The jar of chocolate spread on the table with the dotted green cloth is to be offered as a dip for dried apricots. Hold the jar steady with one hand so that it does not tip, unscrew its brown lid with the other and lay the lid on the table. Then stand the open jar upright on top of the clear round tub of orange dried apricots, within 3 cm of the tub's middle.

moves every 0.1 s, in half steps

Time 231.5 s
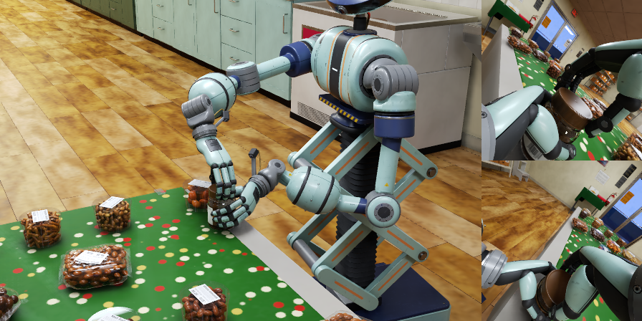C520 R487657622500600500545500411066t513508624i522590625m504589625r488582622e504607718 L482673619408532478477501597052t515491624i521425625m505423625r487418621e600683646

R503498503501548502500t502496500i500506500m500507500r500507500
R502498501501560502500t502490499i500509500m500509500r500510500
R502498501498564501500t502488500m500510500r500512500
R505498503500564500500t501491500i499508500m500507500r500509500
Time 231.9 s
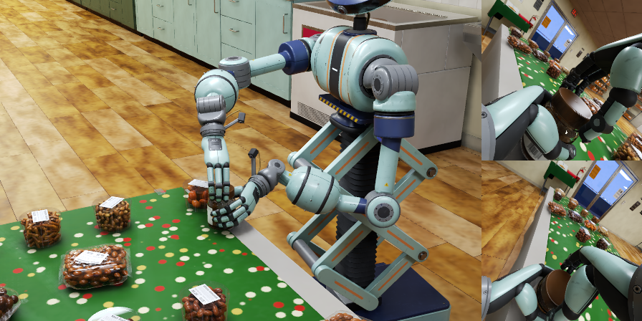C520 R487657622500600500506500400084t515499624i522599625m503598626r488592622e498604726 L482673619408532478477501597052t515491624i521425625m505423625r487418621e600683646

R505498503500564500500t500497500i499504500e499506502
R505498503500564500500i500501500m501500500e506538492
R505502503499572498500t500501500m501498499e514550483
R502498501500582500500i500497500m500497500e524536468
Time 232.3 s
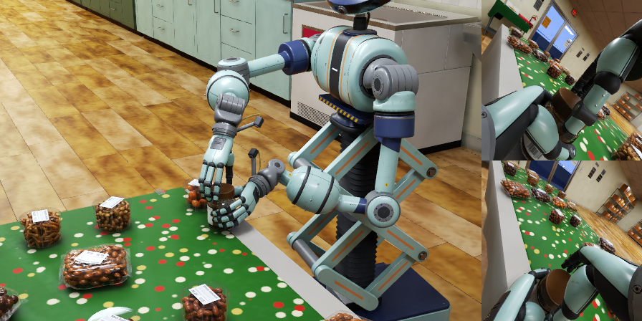C520 R487657622500600500457500410090t515496624i521601625m504601625r488597622e498607727 L482673619408533478477501597052t515491624i521425625m505423625r487418621e600683646

R502498501500588500500i500498500m500497500
R504498501500590500500t500502500r500499500
R504500501502578501500t501506500i500496500m500496500r500496500
R504500501502560501500i500495500m500495500r500495500
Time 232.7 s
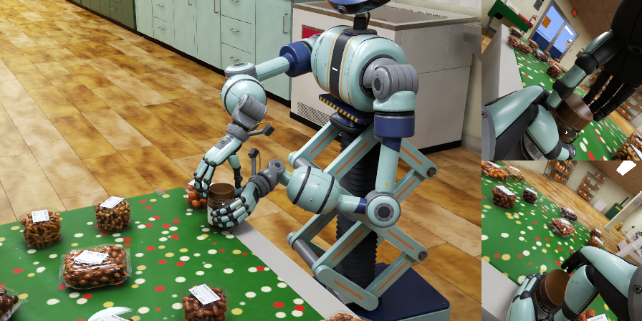C520 R487656622500600500412500452084t514499624i521598625m504597625r488596622e505608717 L482673619408532478477501597052t515491624i521425625m505423625r487418621e600683646

R503500503501536502500t501506500i500495500m500495500r500495500e527494465
Rt500506500i500495500m500495500r500495500
R503498503500502500500t500506500i500495500m500495500r500495500
Rt500506500i500495500m500495500r500495500
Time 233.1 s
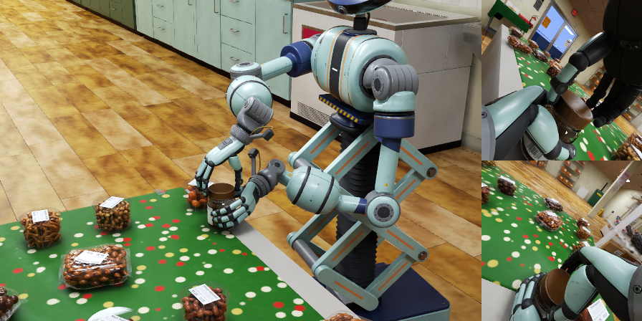C520 R487657622500600500406500467070t515506624i521591625m504591625r488589622e508607714 L482673619408533478477501597052t515491624i521425625m505423625r487418621e600683646

R502498501t500505500i500495500m500495500r500495500
R502498501500498500500t500500501i500495500m500495500r500495500
R502498501500486500500t500504500i500498500m500499500r500497500
R502498501500468500500t501524498i500489500m500495499
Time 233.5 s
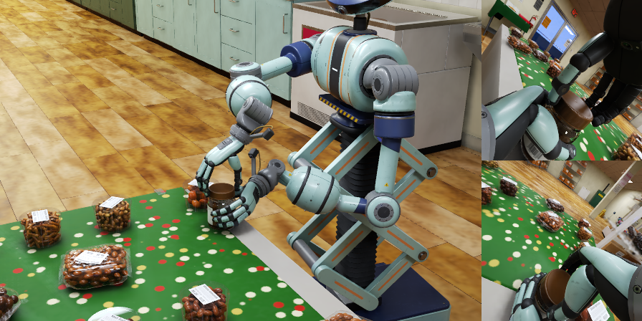C520 R487657622500600500407500463066t515507625i521588625m504587625r488584622e507607715 L482673619408532478477501597052t515491624i521425625m505423625r487418621e600683646

R502498501500442500500t503542491i499479499m500490499
R503498503500420500500t504548486i499473497m500486498
R501498504500410500500i499472497e469514544
R501498502499410498500t504546486i499470496m501482497r500498500e477492536
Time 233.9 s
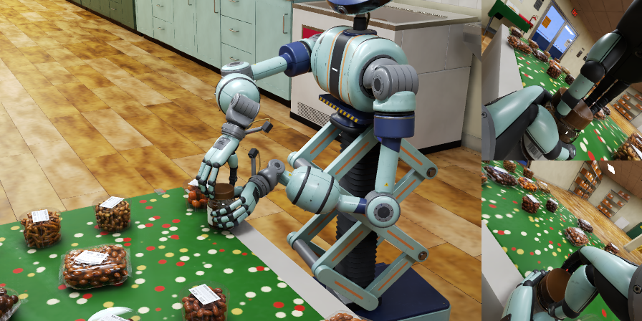C520 R487657622500600501439501421061t515512624i521589625m503588625r488583622e500608724 L482673619408533478477501597052t515490624i521425625m505423625r487418621e600683646

R502498501498418499500e485474519
R502498501498428501500e495478506
R502498499498434501500t504546485
R504498499499436498500
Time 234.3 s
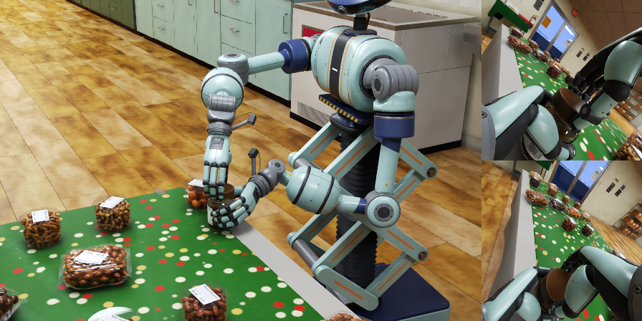C520 R487657622499600501491501400061t515512625i521588625m504588625r488582622e497604728 L482673619408533478477501597052t516490624i521425625m505423625r487418621e600683646

R504496501499436498500
R507496504498436501500t503538491i499476498m501486498
R507498504498442501500t501515498i500491500m500495499e541506440
R508496506500450500500t500499500i500501500m500500501
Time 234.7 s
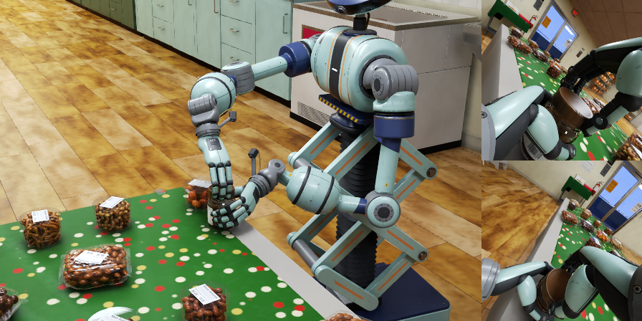C520 R487656622500600500536500407062t515511625i521588625m504588625r488582622e502607721 L482673619408533478477501597052t515490624i521425625m505423625r487418621e600683646

R510496505500470500500m500501500r500501500
Ri500501500m500501500r500502500
R506498507500512500500t500501500i500501500m500501500
R506498505500530500500t500500499i500503500m500503500r500503500
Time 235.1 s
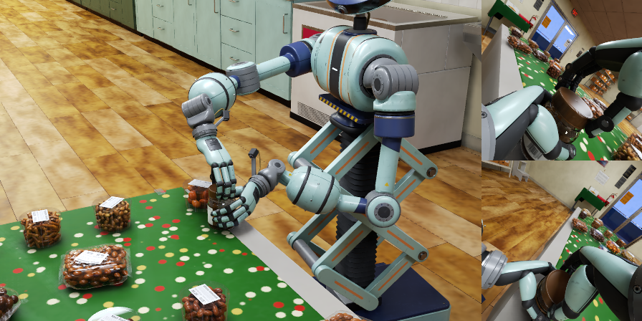C520 R487656622500600500545500411067t515508625i521590625m504589626r488583622e504607718 L482673619408532478477501597052t515490624i521425625m505423625r487418621e600683646

R503498503500548500500t501496500i500506500m500506500r500507500
R502498501501560502500t501490500i500509500m500509500r500510500
R503498503501564502500t501487500i500510500m500511500r500511500
R505498503500562500500t500492500r500508500
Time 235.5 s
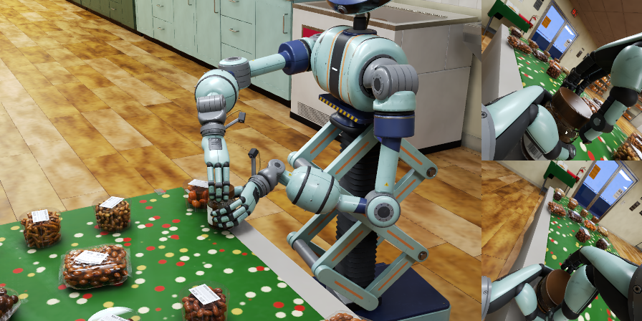C520 R487656622499600501506501400086t515499624i521600626m503598626r488593622e498604727 L482673619408532478477501597052t515490624i521425625m505423625r487418621e600683646

R505498503499564498500t500497500m500503499e498502501
R504498501499564498500t500501500i500499500m501499499e507532494
R504498501500570500500i500498500m501498499e513532482
R504500501500576500500i500498500m500498500 Lt502461493i499526494m500518494r501508499
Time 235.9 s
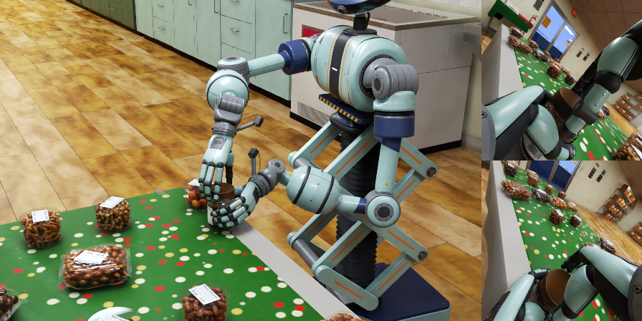C520 R487656622500600500457500410088t515496624i521599626m504600625r488597622e498605727 L482673619408532478477501597052t515490624i521425625m505423625r487418621e600683646

R504498501500582500500i500500499m500497500
R502498501500588500500t500501500i500505498m500499500
R502498501501580502500t500504500i500505498m500496500r500497500
R502500501502564501500t500506500i500504498m500494500r500496500
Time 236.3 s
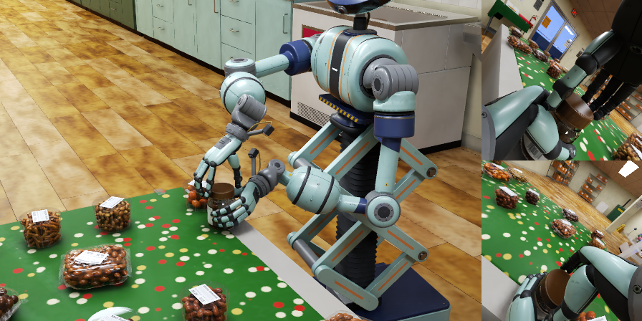C520 R487656622500600500413500450085t515498624i521596627m504598625r488597622e504605718 L482673619408532478477501597052t516491624i521425625m505423625r488418621e600683646

R503498503502540499500t500506500r500496500
R503498503500516500500t500505500m500495500r500496500
Rt500505500m500495500r500496500
Rt500505500i500504498m500495500r500496500
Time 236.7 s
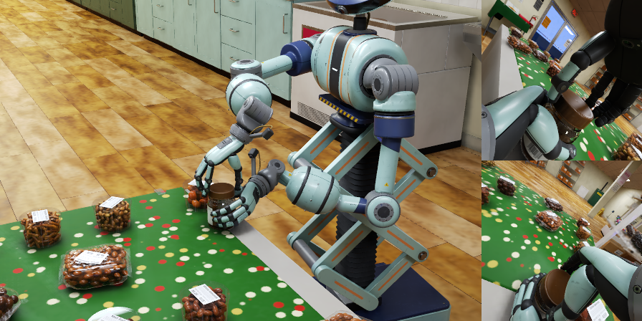C520 R487656622500600500406500467075t515504624i521595627m504592625r488592622e507605714 L482673619408532478477501597052t516491624i521425625m505423625r488418621e600683646

Rt500505500i500509498m500495500r500496500
Rt500505500m500495500r500495500
R502498501500488500500t499500500m500495500r500495500
R502498501500472500500t500510500i500498501m500497500r500503500
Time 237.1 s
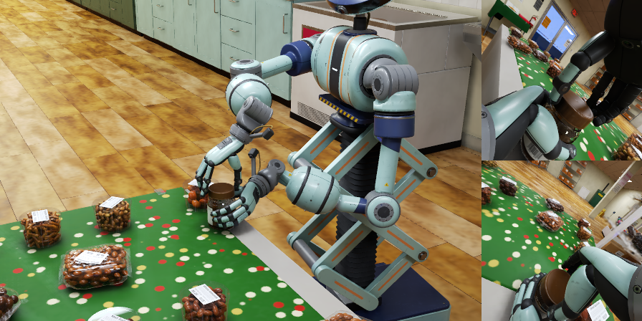C520 R487656622500600500406500466071t515508624i521601626m504587625r488587622e507605715 L482673619408532478477501597052t516491624i521425625m505423625r488418621e600683646

R503498503500448500500t502528496i500486503m500493499
R503498503500424500500t503545489i499476503m500488498
R502498501500414500500t504545487i499477502m501485497
R500498500498414499500t503544486i500480500m501479496r500499500e476504534
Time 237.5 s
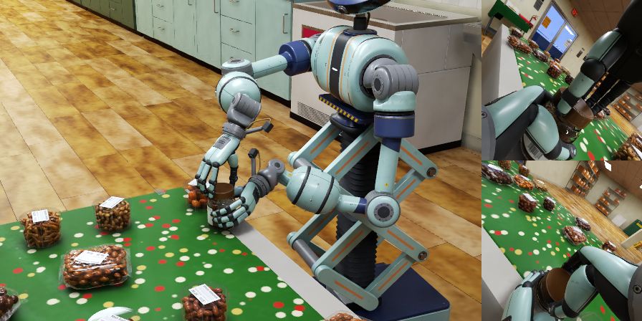C520 R487656622500600501430501429061t516513624i521591628m503588625r488590622e500606724 L482673619408533478477501597052t516491624i521424625m504423625r488419621e600683646

R502498499498416499500t503544485m501478496r500497500e484490525
R502496499498426501500
R504496499498434501500i499481500e505514490
R504494499498436499500
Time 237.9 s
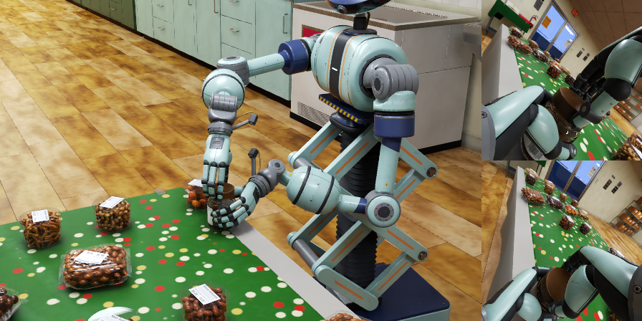C520 R487656622499600501487501401061t515514624i521591628m503588625r488587622e497605728 L482673619408532478477501597052t516490624i521424625m504423625r488419621e600683646

R506492498498434499500
R506492500498432499500 Lt500461492
R509490502499438498500e544502437
R509488504499448498500e550486434
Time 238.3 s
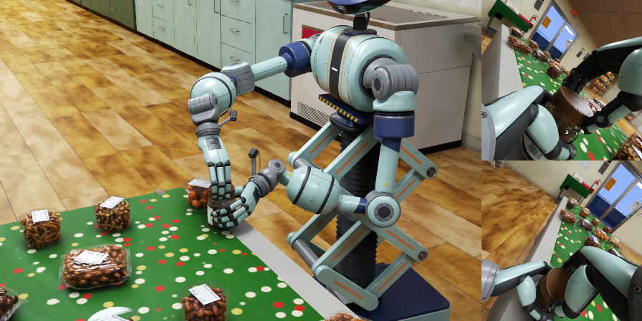C520 R487656622500600501534501406061t516514624i521591628m503588625r488587622e502608721 L482673619408532478477501597052t516490624i521424625m504423625r488419621e600683646

R512490505498464501500e539490447
hold
hold
R509486504
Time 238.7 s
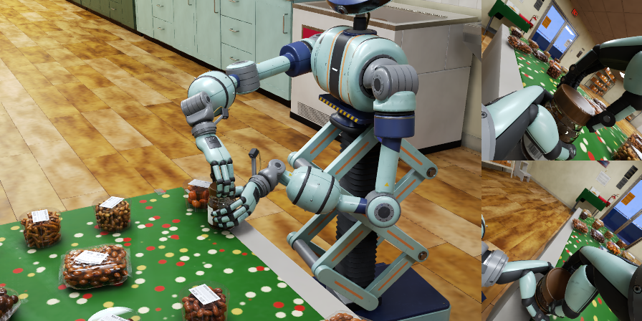C520 R487655622500600500548500412061t516514624i520591628m502588625r488587622e505606717 L483673619408532478477501597052t516490623i521424625m504423625r488419621e600683646

R507476504
R497468511500504500500t502543486m502478496
R482468524500510500500
R454476542500520500500
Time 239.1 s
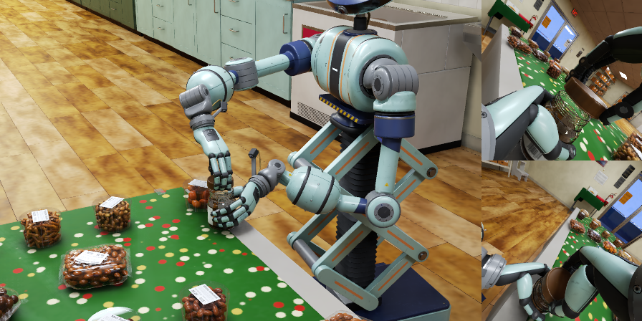C520 R485650624500600500545500411061t516515624i521591627m503589625r488587622e503603720 L482673619408532478477501597052t515491623i521425625m504423625r488419621e600683646

R431486555500528500500
R420492563500532500500
R417494566500534500500e475498543
R417494567500534500500e478496538
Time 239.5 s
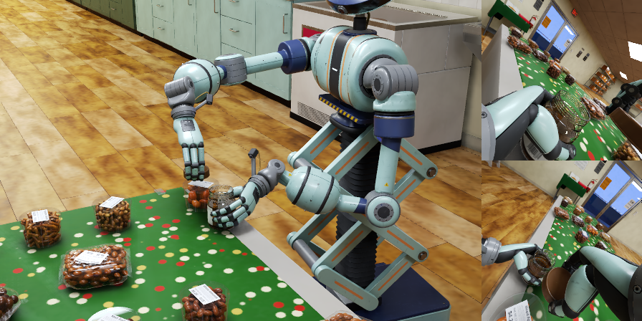C520 R470648634500600500527500404061t516515624i521591627m503589625r488587622e494603733 L482673619408532478477501597052t515491623i521425625m504423625r488419621e600683646

R419496565500534500500t501543486i499480500m502477496e484498532
R422508562500536500500
R429520556500536500500
R450546542500538500500
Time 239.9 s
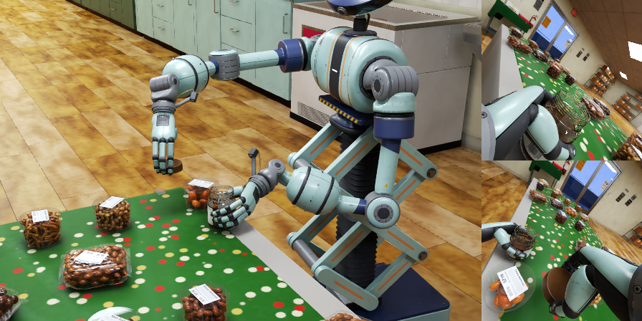C520 R449650648501600500497500400061t515515624i521591627m504589625r488587622e489602744 L482673619408532478477501597052t515491623i521425625m504423625r488419621e600684646

R471574529501538502500
R490588515501534502500
R500586506501528502500
R507570502500522500500
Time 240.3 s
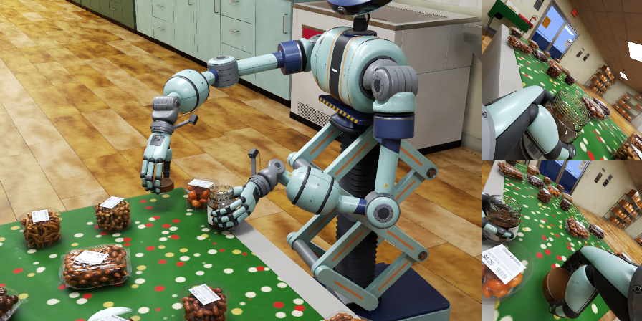C520 R444668652500600500472500404061t514515624i521591627m504589625r488587622e489610748 L482673619408532478477501597052t515491623i521425625m504423625r488419621e600683646

R507550502500516500500e512526476
R507536502501510502500
R505526503501506502500t501533491i499485500m501482497
R505522503t500512499i500495501m501494500
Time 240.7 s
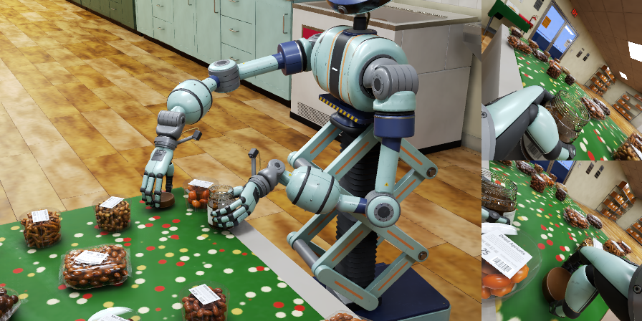C520 R444676652500600500464500407061t514515624i521591627m504589625r488587622e490613747 L482673619408532478477501597052t515491623i521425625m504423625r488419621e600683646

R505516503t500499500i500501500m500500501
Rm500501500r500501500
R506502505i500501500r500502500
Rt500501500m500501500
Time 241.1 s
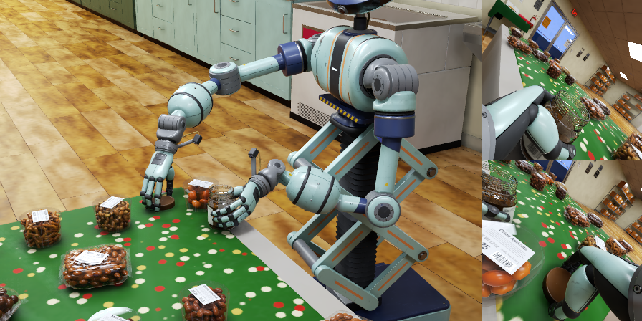C520 R444679652500600500464500407065t514512624i521593627m504591625r488589622e490614747 L482673619408532478477501597052t515491623i521425625m504423625r488419621e600683646

Rt500499500i500503500m500503500r500504500
Rt500494499i500507498m500508500r500507500
Rt501488499i499511497m500513500r500509500
Rt501484500i499511497m501517500r500510500
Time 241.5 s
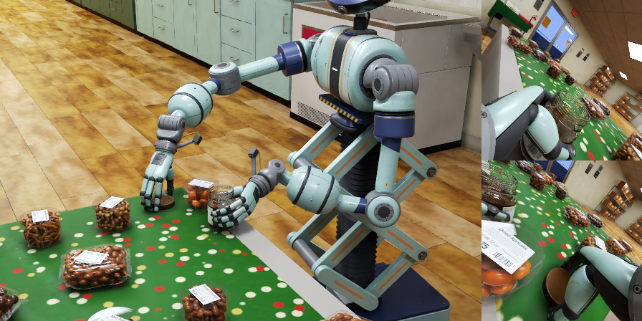C520 R444679652500600500464500407081t515503624i521600626m504599625r488597622e490614747 L482673619408532478477501597052t515491623i521425625m504423625r488419621e600683646

Rm501514499r500506500
Rt500494501i500504499m501510499r500502500
R505492503i501500500m500504499r500499500
R505482503t500501500i500495502m500502500r500501500
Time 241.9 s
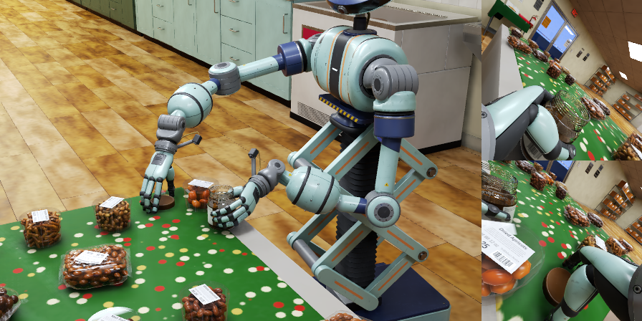C520 R444679652500600500464500407096t515494624i521606624m505611624r488601622e490614747 L482673619408532478477501597052t515491623i521425625m504423625r488419621e600683646

R505468503499500502500i500495502m500493501r500498500 L502492501
R506458507495500506500i500495501m500491501 L502482501
R505454509491500513500i500497500 L501464502e472492481
R503454512488502518500i500498499m500494500 L501448504e463488465
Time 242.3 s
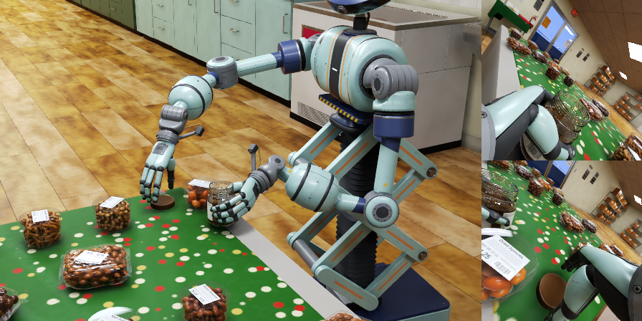C520 R444671652493600496464493407090t515495624i521599626m505602625r488599622e488610752 L482668619408532478477501597052t514491623i521425625m504423625r488419621e599682644

R503450516484502523500t500505501i500499500m500498500 L498430509500498500500e452488476
R506448519481500526500t500499500m499497500 L496420514500496500500e439488497
R503448526479498527500t500499500 L487410527500494500500e420480490
R503456530481498526500m500498500 L482412538500494500500t503461493m500518493e408472483
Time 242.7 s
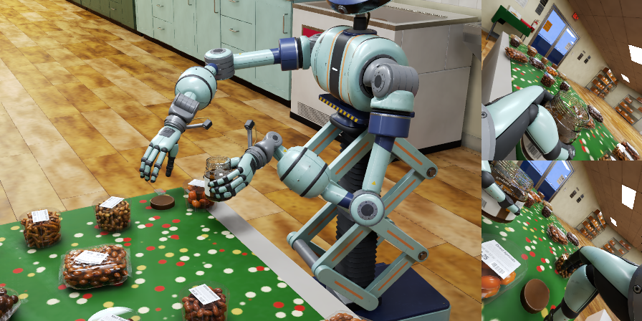C520 R443660656474595481467473410088t515496624i521598626m504599625r488599622e485606765 L480651624409532475474501596052t514491623i521425625m504423625r488419621e588680641

R499460534481500528500 L470436556500494500500e405470496
R498462538479500529500 L460466576500494500500e413476529
R496464545479500529500 L455492582e430484552
R495468547479500529500 L456508579500496500500e444486558
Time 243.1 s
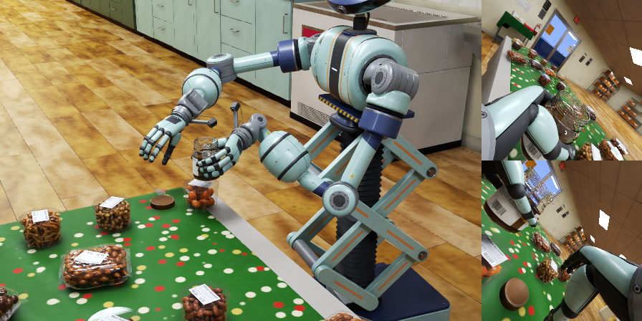C520 R441652663457585469473455415088t515495624i521598626m504599625r488599622e487614780 L472645637410532472471501596052t515491623i521425625m504423625r488419621e571675646

R494470545479498529500 L468518561
R492470544481498528500 L477522544
R493474541484500525500 L489524526500500500500
R495480535485500521500 L499520511
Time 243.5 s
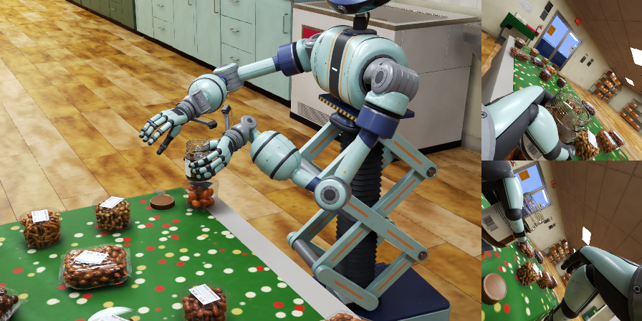C520 R438644673440567457486438423088t515495624i521598626m504599625r488599622e492625792 L466651648410532470469501595052t515491623i521425625m504423625r488419621e567674654

R496486524489500513500 L502512501
R498490515494500508500
R502492508495500506500 Lt504460493
R503498503
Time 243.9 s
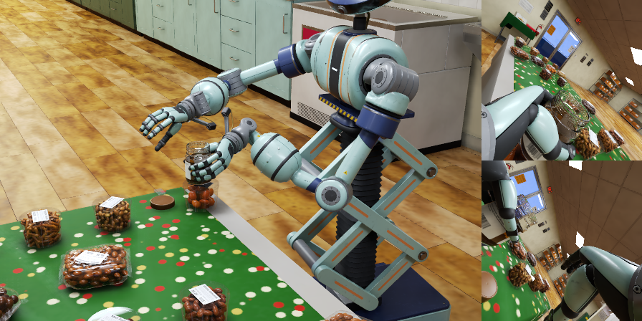C520 R437642676436562454490433426088t515495624i521598626m504599625r488599622e495631796 L466652647410532470469501595052t515491623i521425625m504423625r488419621e568675654

hold
hold
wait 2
R504498499
hold
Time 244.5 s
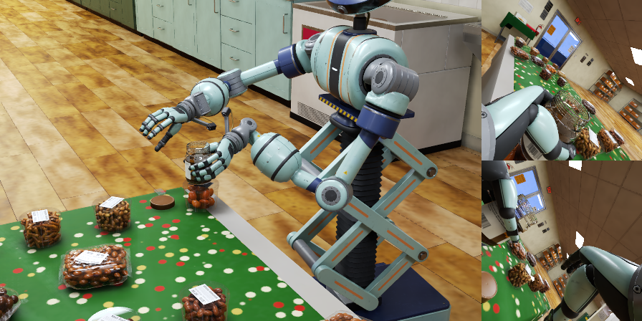C520 R437642676436562453490433426088t515495624i521598626m504599625r488599622e495631796 L466652647410532470469501595052t515491623i521425625m504423625r488419621e568675654

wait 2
L504498501
L507500502
L509502504
L510504505
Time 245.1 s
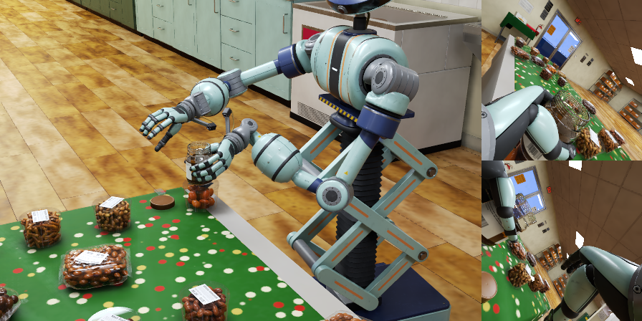C520 R437642676436562454490433426088t515495624i521598626m504599625r488599622e495631796 L467653648410532470469501595052t515491623i521425625m504423625r488419621e569675654

L508504506
L505506503
L504506501e492496494
L502506501e490494486
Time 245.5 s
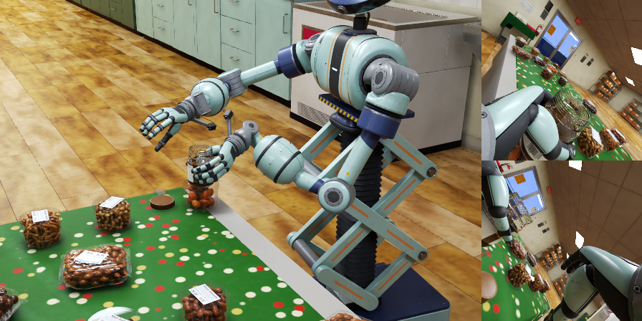C520 R437642676436562453490433426088t515495624i521598626m504599625r488599622e495631796 L468655648410532470469501595052t516491623i521425625m504423625r488419621e570676653

L502506501e487492485
L504496501e492496502
L504496499
hold
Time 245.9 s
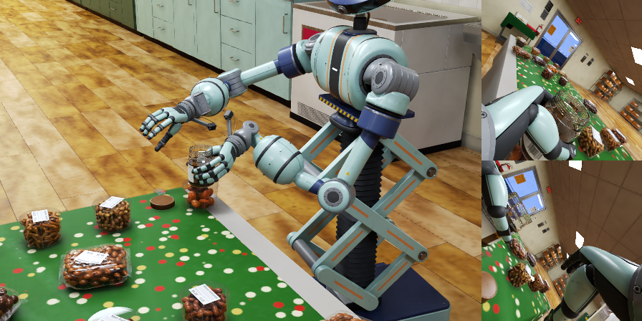C520 R437642676436561454490433426088t515495624i521598626m504599625r488599622e495631796 L468655648410533470469501595052t516491623i521425625m504423625r488419621e570675653

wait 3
Lt501468496i500521496m500514496r500506499
Lt500488500i500508499m500506499r500502500
Lt500501500i499500500m501500500r500499500
Li500499500m500499500
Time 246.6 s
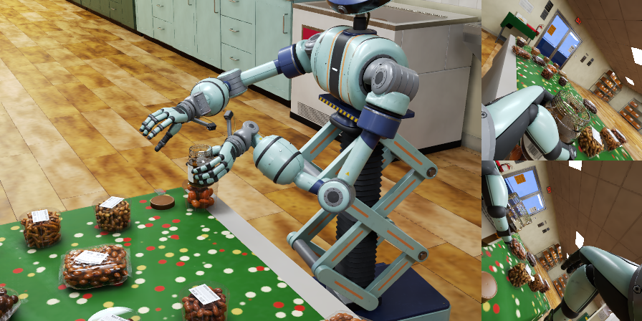C520 R437642676436562454490433426088t515495624i521598626m504599625r488599622e495631796 L468655648410532470469501595055t516493623i521424625m504423625r488418621e570675653

Lr500499500
Lt500499500i500501500m500500499r500499500
Lt500502500i500499500m500498500r500498500
Lt500505500i500493500m500492500r500494500
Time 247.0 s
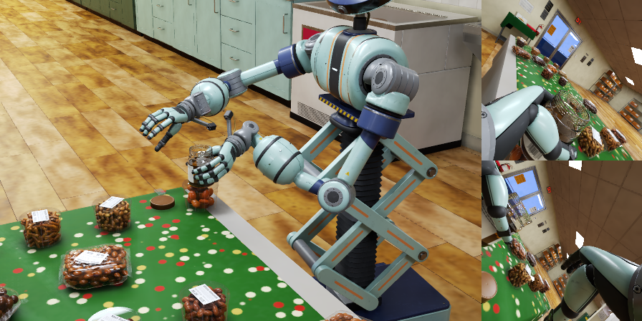C520 R437642676436562454490433426088t515495624i521598626m504599625r488599622e495631796 L468655648410532470469501595058t516494624i521421625m504420625r488416621e570675653

Lt500509500i500486500m500486500r500491500
L505498503t499512500i500482500m500487500r500489500
L511498503t499510500m500489500r500489500
L519496507t499508500i500491500m500490500r500490500e496496487
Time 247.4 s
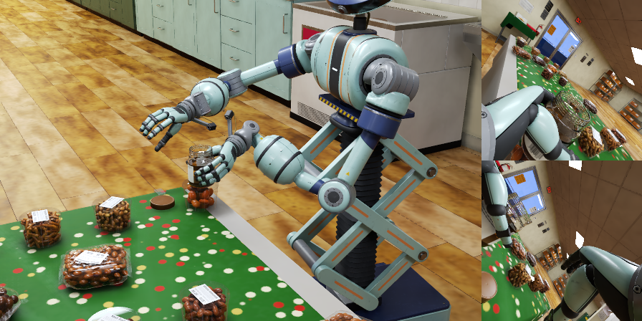C520 R437642676436562453490433426088t515495624i521598626m504599625r488599622e495631796 L469655648410533470469501595087t515506624i521403625m504406625r488404622e570676653

L534492511t500506499i500495500m500490500r500492500e497496476
L548488515i500494499m500491500r500493500e507500481
L556488519i500495499r500495500e515506496
L556486519e519508501
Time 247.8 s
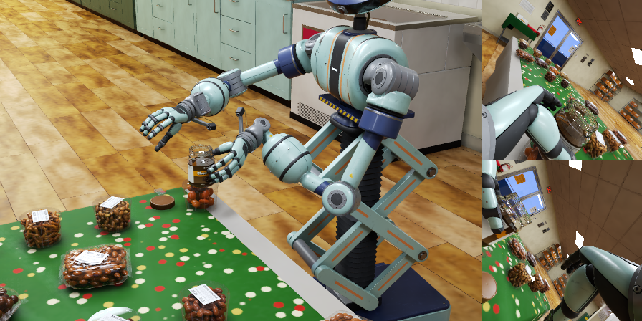C520 R437642676436562454490433426088t515495624i521598626m504599625r488599622e495631796 L476653651410533470469501595096t515512623i521397625m504395625r488395622e573677649

L556484519499500502500e524512512
L558480521499500504500e526514518
L567476522500498506500e527512513
L571470523498498509500e524508505
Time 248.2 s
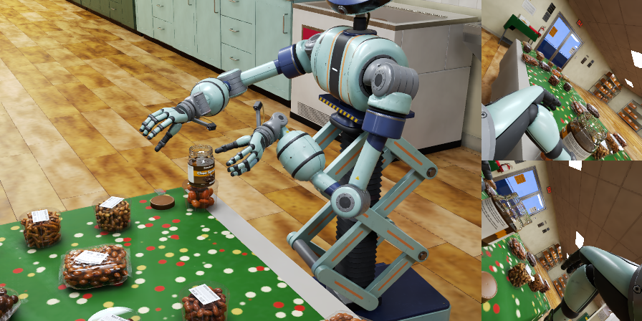C520 R437643676436562453490433426088t515495624i521598626m504599625r488599622e495631796 L490649656409530470469501595096t515512623i521394624m504394625r488393622e580680652

L567468522496500509500e520506503
L557472519498500509500e505502490
L539482514e491494482
L523488508499498502500e484492482
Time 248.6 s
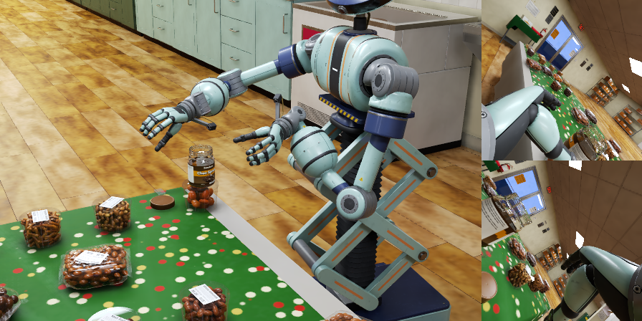C520 R437642676436561453490433426088t515495624i521598626m504599625r488599622e495631796 L502643660408525470469500595096t515512623i521394624m504394625r488393622e583680650

L512494505e488494489
Le492498494
hold
hold
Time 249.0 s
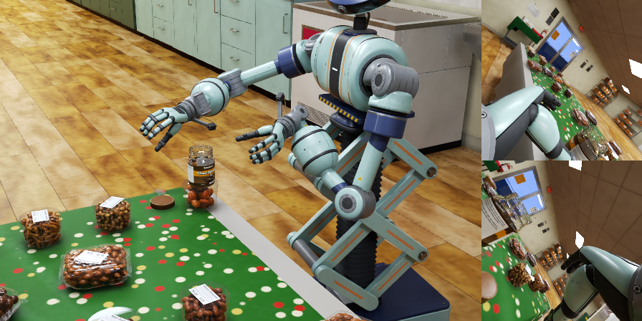C520 R437643676436562453490433426088t515495624i521598626m504599625r488599622e495631796 L503642660408524469468500595096t515512623i521394624m504394625r488393622e582680649

hold
hold
hold
hold
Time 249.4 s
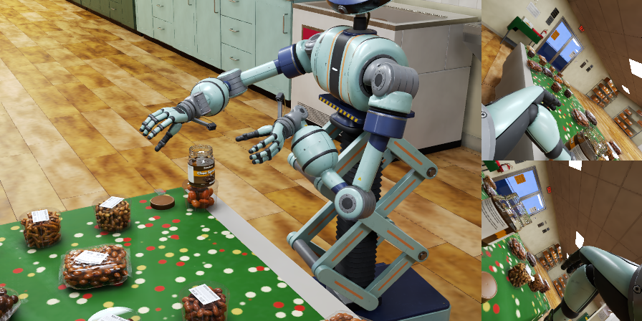C520 R437642676436561453490433426088t515495624i521598626m504599625r488599622e495631796 L503643660408524469468500595096t515512623i521394624m504394625r488393622e582680649

R502498501
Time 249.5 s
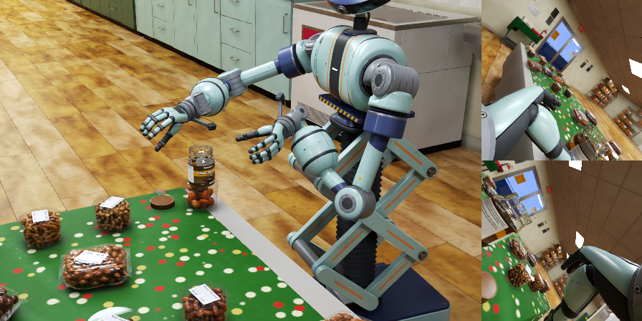C520 R437642676436561453490433426088t515495624i521598626m504599625r488599622e495631796 L503643660408524469468500595096t515512623i521394624m504394625r488393622e582680649

hold
hold
hold
hold
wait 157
done
